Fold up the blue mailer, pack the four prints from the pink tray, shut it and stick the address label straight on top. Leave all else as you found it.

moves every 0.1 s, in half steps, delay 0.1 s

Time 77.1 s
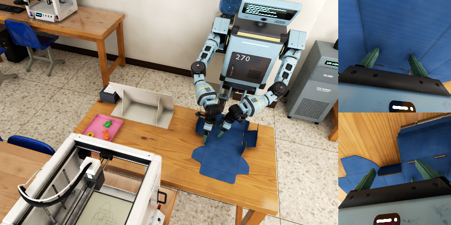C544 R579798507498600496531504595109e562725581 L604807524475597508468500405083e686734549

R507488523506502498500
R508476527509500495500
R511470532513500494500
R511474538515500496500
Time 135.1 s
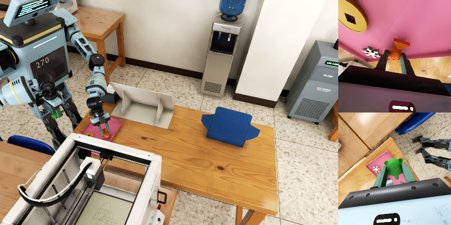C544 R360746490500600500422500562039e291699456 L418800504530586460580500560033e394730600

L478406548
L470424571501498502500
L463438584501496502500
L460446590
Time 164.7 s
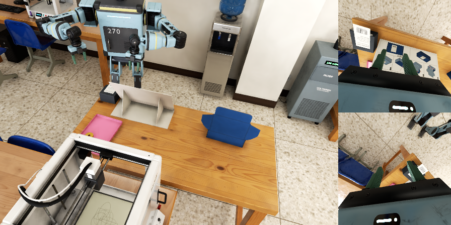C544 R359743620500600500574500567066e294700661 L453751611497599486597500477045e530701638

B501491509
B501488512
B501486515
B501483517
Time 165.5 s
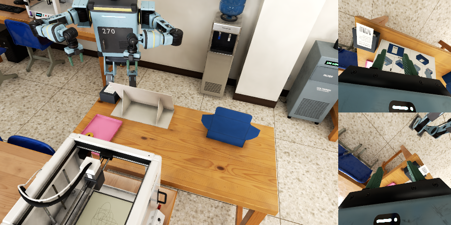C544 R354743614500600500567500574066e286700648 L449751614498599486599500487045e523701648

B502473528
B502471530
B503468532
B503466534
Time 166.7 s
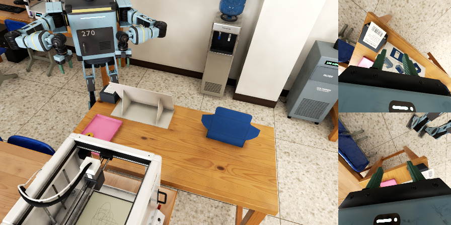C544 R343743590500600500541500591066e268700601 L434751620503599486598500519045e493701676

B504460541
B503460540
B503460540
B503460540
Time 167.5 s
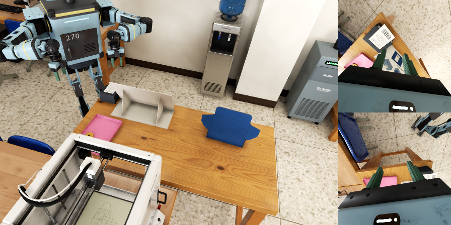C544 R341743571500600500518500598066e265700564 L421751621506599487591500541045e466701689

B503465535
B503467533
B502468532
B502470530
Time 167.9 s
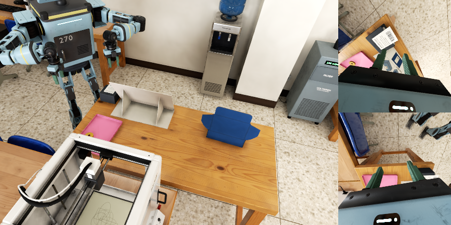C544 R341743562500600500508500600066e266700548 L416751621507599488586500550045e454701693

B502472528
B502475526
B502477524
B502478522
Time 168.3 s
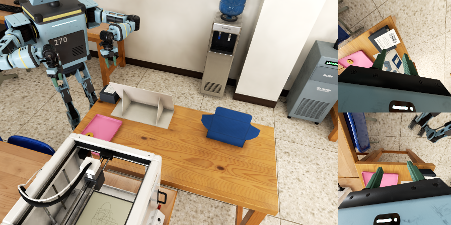C544 R342743557500600500501500600066e268700538 L412751620508599488583500556045e446701695

B501480519
B501483517
B501486515
B501489512
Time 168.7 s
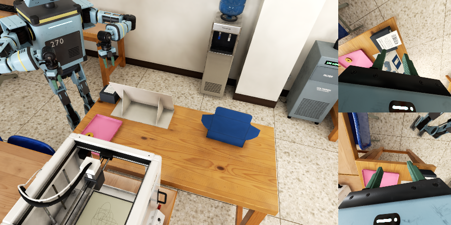C544 R343743552500600500494500600066e270700527 L409751619509599489579500561045e437701696

B500491509
B500494506
B500497503
B501498502
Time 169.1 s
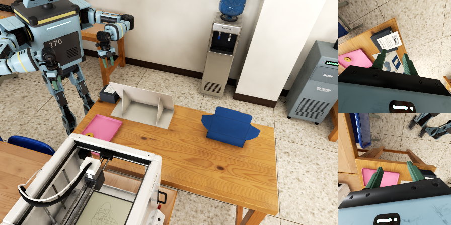C544 R343743550500600500492500600066e271700524 L408751619509599489578500563045e435701696

B502496503
B505491505
B508486508
B510481511
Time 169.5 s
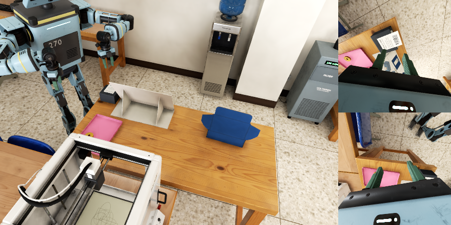C544 R344743547500600500491500600066e272700520 L408751617509599489577500564045e433701695

B513476514
B515472516
B517469518
B519467520
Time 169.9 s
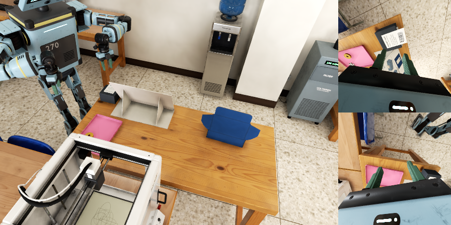C544 R346743536500600500486500599066e276700506 L407751609510599490574500568045e429701687

B520465521
B520464522
B521463522
B521464522
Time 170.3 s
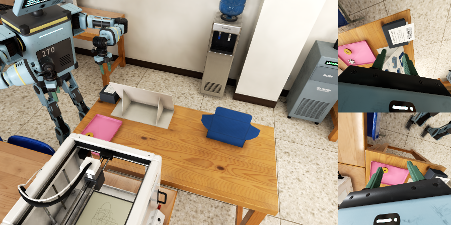C544 R350743523500600500481500598066e281700491 L407751599510599490570500572045e425701680

B520465521
B519466520
B517469518
B515472517
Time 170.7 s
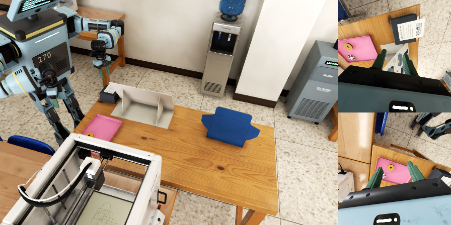C544 R356743509500600500475500597066e289700472 L407751588511599491565500576045e420701670

B513476515
B511480512
B509485509
B506490506
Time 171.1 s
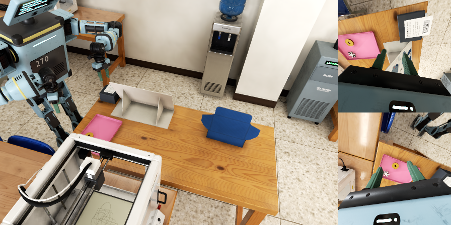C544 R360743499500600500470500596066e295700458 L408751581511599492562500579045e416701662

hold
hold
hold
hold
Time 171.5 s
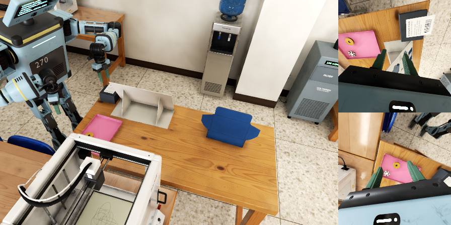C544 R360743498500600500470500595066e296700457 L408751580511599492561500579045e416701661

hold
R545534486502500495500 L476510449496510497511
R590566478503502489500 L453520401493520495521
R610584472503502489500 L444528378493524495500
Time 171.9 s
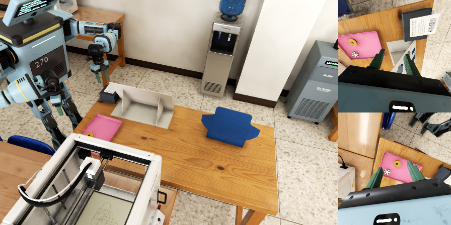C544 R369750496504600502471500596066e300704458 L403753570512599488567501574066e417703652

R610582470502502487500 L447528376492524493504e492516385
R610582472503502485500 L451530379492524493500e482514388
R606584474503502485500 L458532380492522493500e473518392
R597592474502502487500 L468538377491522496500e466522396
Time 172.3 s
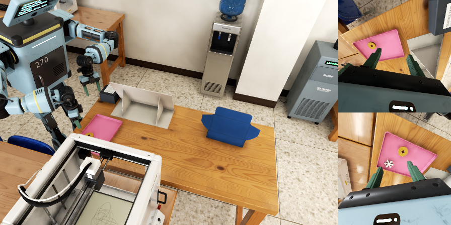C544 R390765491512599504472499596066e309710463 L394758547514597482577501563070e415705633

R589602476 L475544373491520496500e459524400
R579610479500500496500 L479546373493518495500e451524401
R566606484 L481548377493518495500e444524405
R537570490 L489566388493518495500e440534419
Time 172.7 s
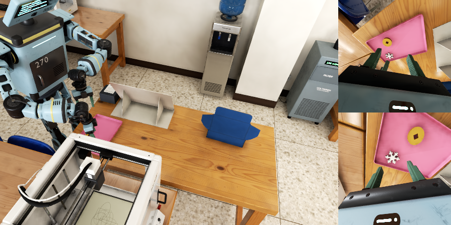C544 R408786486516599506473499596066e322719473 L388768521514596475586500551070e406710611

R513524495 L503584406493514495500e438542433
L518604439e446550456
L528612472497502499500e456554476
L525576492
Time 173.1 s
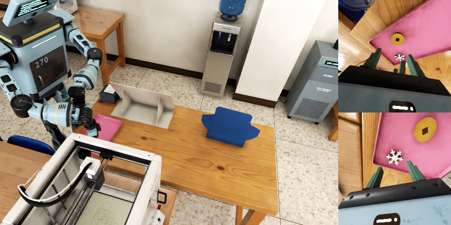C544 R411792485516599505473499596066e327723478 L389787504514595472590500544070e393718596

L513526500
hold
hold
hold
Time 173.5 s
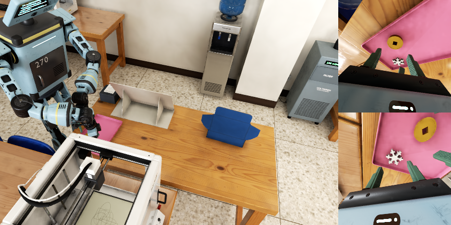C544 R411792485516598505473499596066e327723478 L391793503514595471590500544070e390723595

hold
hold
L503502501
hold
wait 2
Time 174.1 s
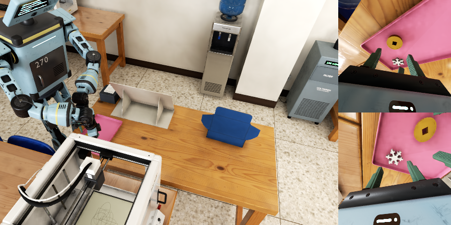C544 R411792485516598505473499596066e327723478 L391793503514595471590500544070e390723595

R502536504 L496534497
R501570506 L494566497500502500500
R499572507500498500500 L492570497
R501544502 L499544498
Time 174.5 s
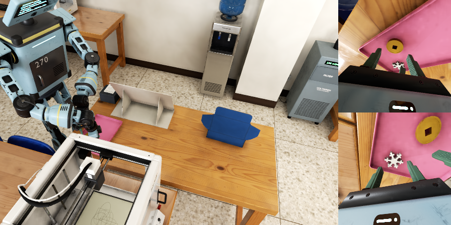C544 R412800486516599506473499596066e328727481 L391800503514595471590500544070e386727594

R500522500 L500522500
hold
hold
hold
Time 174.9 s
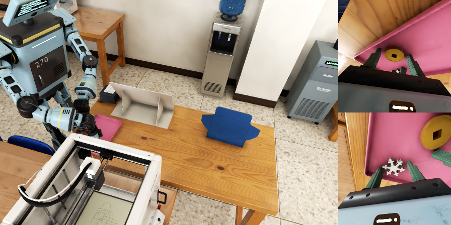C544 R412806486517598505472500596066e329729483 L390806503514595471590500543070e383730593

R500500500500500500497 L500500500500500500497
R500500500 L500500500
R500500500500500500497 L500500500500500500497
hold
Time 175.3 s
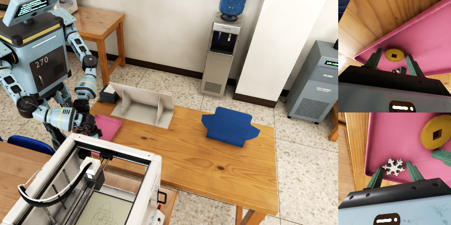C544 R412806486517598505472500596060e329729483 L391806503514595471590500543064e383730593

R500500500500500500497 L500500500500500500497
hold
R500500500500500500497 L500500500500500500497
hold
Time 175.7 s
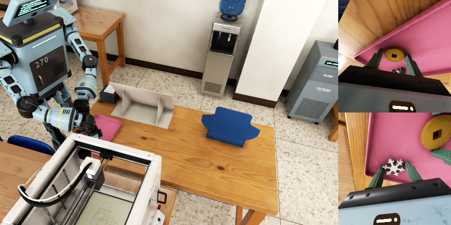C544 R412806486517598505472500596054e329729483 L390806503514595471590500543058e383730593

R500500500500500500497 L500500500500500500497
hold
R500500500500500500497 L500500500500500500497
hold
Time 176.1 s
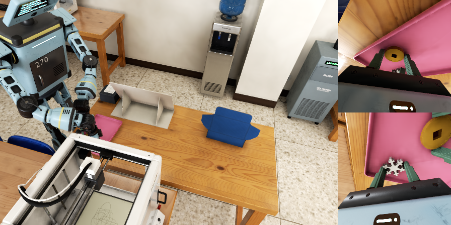C544 R412806486517598505472499596051e329729483 L390806503514595471590500543052e383730593

L500500500500500500497
hold
L500500500500500500497
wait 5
L499500498
hold
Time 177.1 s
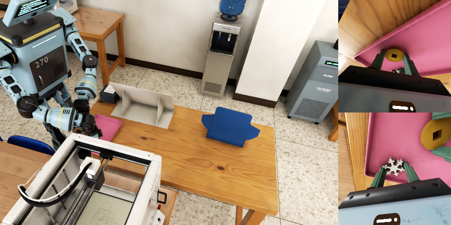C544 R412806486517598505472499596050e329729483 L391806503514595471590500543050e383730593

hold
hold
R500488500 L498488501
R500472500 L498472501
R502438499e493466474 L503438501
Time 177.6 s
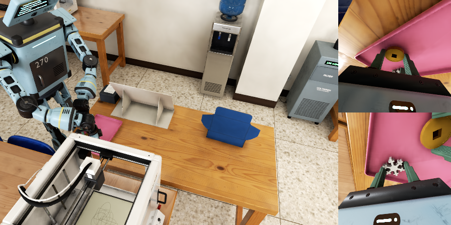C544 R412803486517598505472500596050e328728482 L390804503514595471590500543050e385729593

R497410499 L503412505e540452513
R483398502500502500500 L507402521500498500500e552448527
R463406508500504500500 L510412545500494500500e559454544
R443420512501506502500 L514430567501490502500
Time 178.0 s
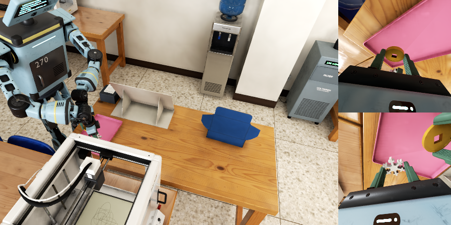C544 R409786487517598505473500596050e325721476 L391787506515594471590500544050e392721596

R430424514501506502500 L520440582501488502500
R422430515501508502500 L522450590500488500500
R418432516500508500500 L523454592500488500500
R418434516502506499500 L523454592503488501500e544472581
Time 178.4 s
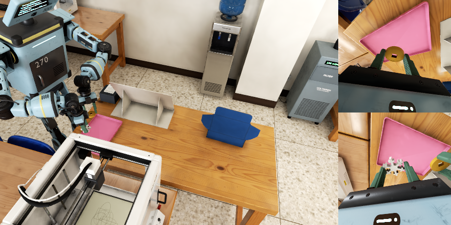C544 R391768490517598503478500598050e309713463 L396773526517594472585500553050e407714616

R420434515503506501500 L523454592503488501500e537468580
R421432516501508502500 L521456593501488502500e532472583
R421430516501508502500 L520458586500488500500
R419434517501508502500 L513476556
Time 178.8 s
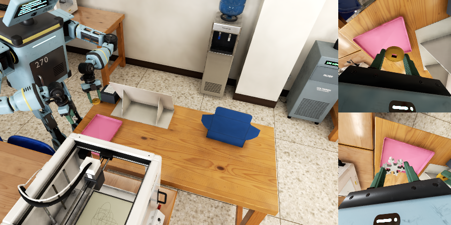C544 R376755493518598503483500599050e299708458 L400764543519594473581501559050e413709629

R424438515501506502500
R452462507 L500500500
R483488502
hold
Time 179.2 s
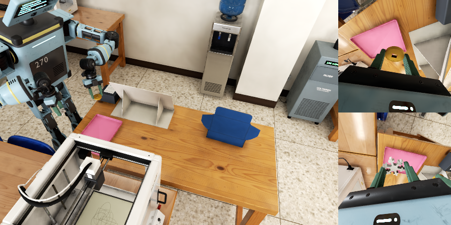C544 R363745495517598502486500599050e288703455 L401762547520594474580500561050e415707636

R503500501
hold
hold
B499502499
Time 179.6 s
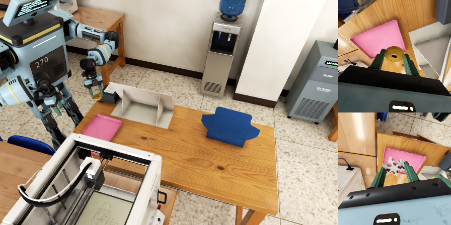C544 R363745495517599503486500599050e288703455 L401762547520594474580500561050e415707635

B496505497
B493510493
B489516489
B485521486
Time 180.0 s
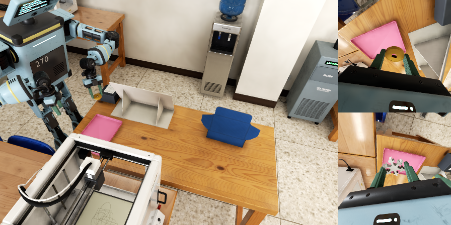C544 R361745499517599503488499599050e285703460 L400762550519595474581500559050e415707638

B482526483
B479529481
B477532479
B476535477
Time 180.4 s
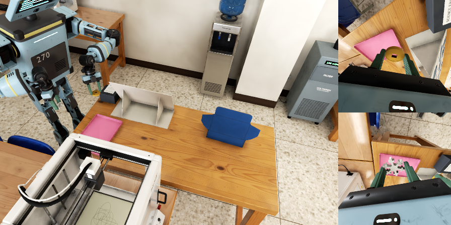C544 R354745511517599502493500600050e276703477 L395762560518595473584500555050e415707647

B475537475
B475538475
B475537475
B475536476
